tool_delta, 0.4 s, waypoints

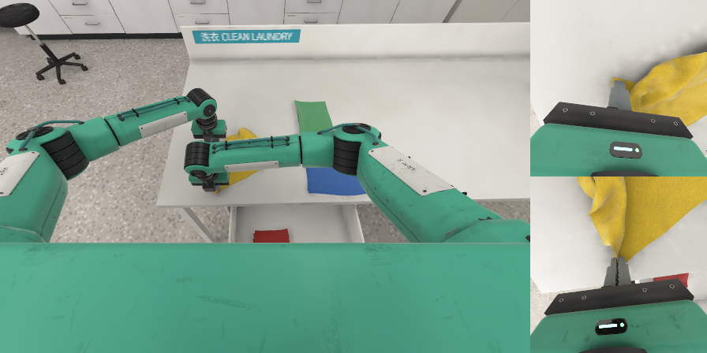R -164 668 343, 0 99 14, 100 0 2, 2. L -191 679 521, 0 100 0, 100 0 2, 0. Base. Head 0 60. Camera 1493, 0 87 50, 100 0 0

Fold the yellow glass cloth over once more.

R500500500500500500498 L524492502500500500500 B500500500 E500499
